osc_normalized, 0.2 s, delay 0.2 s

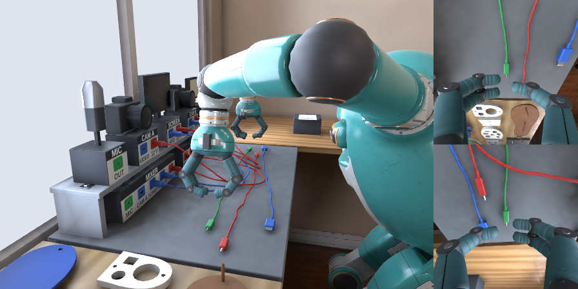R 449 -212 52, -1 -19 -98, 100 -3 -1, 21, tips 0 -20 130, 12 18 130, -12 18 131. L 435 342 67, 1 19 -98, -100 5 0, 16, tips 0 17 130, 12 -16 131, -12 -16 130. Base. Camera 258 913 346, 26 -93 -27, -96 -27 -1

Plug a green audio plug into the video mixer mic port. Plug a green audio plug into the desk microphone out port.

[0.000, 0.000, 0.000, 0.000, 0.000, 0.000, 0.67, 0.000, 0.000, 0.000, 0.000, 0.000, 0.000, 0.000, 0.000, 0.000, 0.000, 0.002, -0.005, -0.001, 0.000, 0.006, 0.74, 0.000, 0.000, 0.000, 0.000, 0.000, 0.000, 0.000, 0.000, 0.000, 0.000, 0.000, 0.000]
